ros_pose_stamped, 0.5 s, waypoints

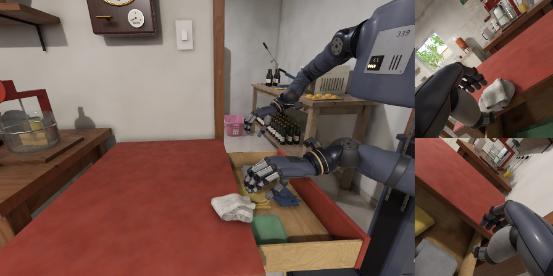R 404 -251 883, 34 4 -94, 93 13 34, 39, tips 15 20 124, 21 74 125, 4 74 125, -13 75 122, -27 77 109. L 488 135 859, 55 1 -83, -83 -1 -55, 53, tips 15 -13 124, 21 -81 126, 4 -81 125, -13 -81 122, -28 -83 109. Base. Camera 625 548 1161, -1 -94 -35, -100 2 -3
right_pose: {position: {x: 0.4040, y: -0.2507, z: 0.8828}, orientation: {x: 0.645, y: 0.744, z: 0.130, w: 0.117}}
right_gripper: {position: 0.0395}
right_thumb: {thumb_x: 0.0150, thumb_y: 0.0196, thumb_z: 0.1243}
right_index: {index_x: 0.0207, index_y: 0.0741, index_z: 0.1251}
right_middle: {middle_x: 0.0043, middle_y: 0.0740, middle_z: 0.1250}
right_ring: {ring_x: -0.0126, ring_y: 0.0746, ring_z: 0.1217}
right_little: {little_x: -0.0273, little_y: 0.0770, little_z: 0.1093}
left_pose: {position: {x: 0.4883, y: 0.1347, z: 0.8589}, orientation: {x: -0.680, y: 0.674, z: -0.202, w: 0.207}}
left_gripper: {position: 0.0527}
left_thumb: {thumb_x: 0.0148, thumb_y: -0.0130, thumb_z: 0.1242}
left_index: {index_x: 0.0209, index_y: -0.0806, index_z: 0.1255}
left_middle: {middle_x: 0.0037, middle_y: -0.0808, middle_z: 0.1250}
left_ring: {ring_x: -0.0128, ring_y: -0.0810, ring_z: 0.1216}
left_little: {little_x: -0.0277, little_y: -0.0833, little_z: 0.1094}
base: {forward: 0.0000, left: 0.0000, turn_left: 0.000}

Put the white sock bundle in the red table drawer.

right_pose: {position: {x: 0.4040, y: -0.2507, z: 0.8827}, orientation: {x: 0.645, y: 0.744, z: 0.130, w: 0.117}}
right_gripper: {position: 0.0400}
right_thumb: {thumb_x: 0.0146, thumb_y: 0.0190, thumb_z: 0.1244}
right_index: {index_x: 0.0207, index_y: 0.0743, index_z: 0.1251}
right_middle: {middle_x: 0.0043, middle_y: 0.0742, middle_z: 0.1246}
right_ring: {ring_x: -0.0126, ring_y: 0.0744, ring_z: 0.1217}
right_little: {little_x: -0.0273, little_y: 0.0768, little_z: 0.1093}
left_pose: {position: {x: 0.4771, y: 0.1346, z: 0.8339}, orientation: {x: -0.646, y: 0.634, z: -0.297, w: 0.304}}
left_gripper: {position: 0.0626}
left_thumb: {thumb_x: 0.0148, thumb_y: -0.0073, thumb_z: 0.1242}
left_index: {index_x: 0.0209, index_y: -0.0854, index_z: 0.1255}
left_middle: {middle_x: 0.0037, middle_y: -0.0856, middle_z: 0.1250}
left_ring: {ring_x: -0.0128, ring_y: -0.0860, ring_z: 0.1216}
left_little: {little_x: -0.0278, little_y: -0.0886, little_z: 0.1094}
base: {forward: 0.0001, left: 0.0000, turn_left: 0.000}
